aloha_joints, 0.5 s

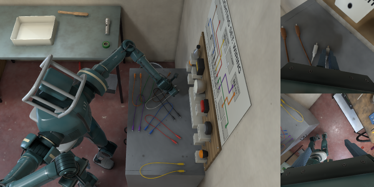R joints 160 49 -118 101 -42 110 -131, 322 -252 1339, 0 0 -100, 0 -100 0, 110. L joints 43 85 -66 101 45 -63 90, 423 575 916, 31 47 -83, 85 -53 2, 11. Torso joints 453. Base. Camera 671 -365 2421, -26 46 -85, 88 47 -1
[0.752, 1.486, -1.150, 1.754, 0.785, -1.094, 1.576, 0.10, 2.800, 0.855, -2.060, 1.755, -0.736, 1.927, -2.286, 1.00, 0.453, 0.000, 0.000, 0.000]

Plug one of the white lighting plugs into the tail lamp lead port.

[0.842, 1.676, -1.023, 1.962, 0.899, -1.159, 1.384, 0.00, 2.801, 0.855, -2.060, 1.755, -0.736, 1.927, -2.285, 1.00, 0.453, 0.000, 0.000, 0.000]
